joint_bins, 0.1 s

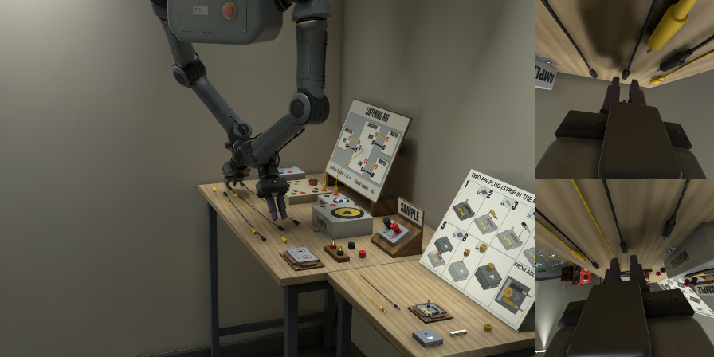R joints -10 9 -68 71 62 -97 -43, 49 -150 866, -40 -46 -80, 76 -65 0, 20. L joints 35 13 -110 59 -33 -75 -1, 356 204 853, 46 54 -70, -76 65 0, 20. Torso joints 727. Base. Camera -1812 -1038 1580, 86 43 -27, 45 -89 0

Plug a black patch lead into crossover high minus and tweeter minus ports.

131 124 129 119 124 126 129 56 127 125 126 122 131 132 127 55 128 128 128 128
